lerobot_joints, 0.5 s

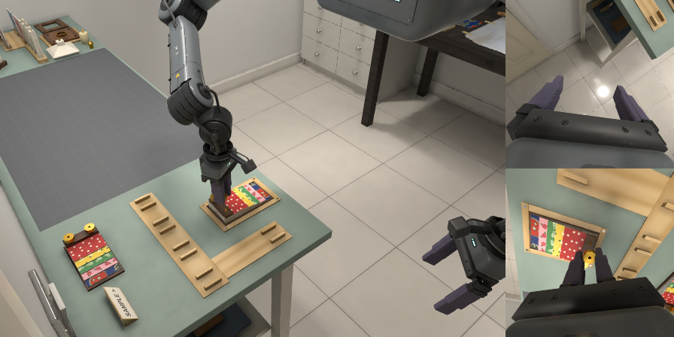R joints 42 37 -83 99 -70 -40 -156, 328 -161 85, 0 0 -100, 88 47 0, 22. L joints -43 99 -39 129 17 -15 -132, 199 348 173, 36 -32 -88, -68 -73 -1, 94. Torso joints 638. Base. Camera 730 524 830, -45 -62 -64, -80 60 -2
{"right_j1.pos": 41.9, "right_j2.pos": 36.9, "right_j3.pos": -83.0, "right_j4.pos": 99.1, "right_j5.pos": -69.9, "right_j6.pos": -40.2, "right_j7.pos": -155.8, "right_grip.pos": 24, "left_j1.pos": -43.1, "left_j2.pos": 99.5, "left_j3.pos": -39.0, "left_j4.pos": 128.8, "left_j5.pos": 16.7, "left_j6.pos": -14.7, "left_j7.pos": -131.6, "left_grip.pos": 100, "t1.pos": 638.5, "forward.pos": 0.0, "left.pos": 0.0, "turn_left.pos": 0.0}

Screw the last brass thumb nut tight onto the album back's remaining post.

{"right_j1.pos": 42.5, "right_j2.pos": 36.2, "right_j3.pos": -83.7, "right_j4.pos": 98.3, "right_j5.pos": -69.6, "right_j6.pos": -39.9, "right_j7.pos": -159.1, "right_grip.pos": 15, "left_j1.pos": -43.1, "left_j2.pos": 99.5, "left_j3.pos": -39.0, "left_j4.pos": 128.8, "left_j5.pos": 16.7, "left_j6.pos": -14.6, "left_j7.pos": -131.5, "left_grip.pos": 100, "t1.pos": 638.5, "forward.pos": 0.0, "left.pos": -0.2, "turn_left.pos": 0.0}
